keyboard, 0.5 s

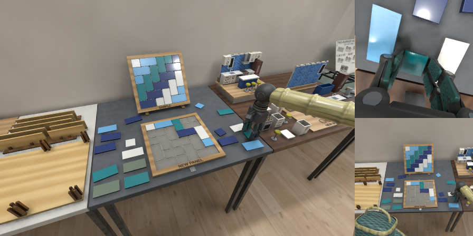R 390 589 618, 1 100 0, -29 0 96, 53. Base. Camera 621, 0 63 78, 100 0 0

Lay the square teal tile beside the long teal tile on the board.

> f7 x12
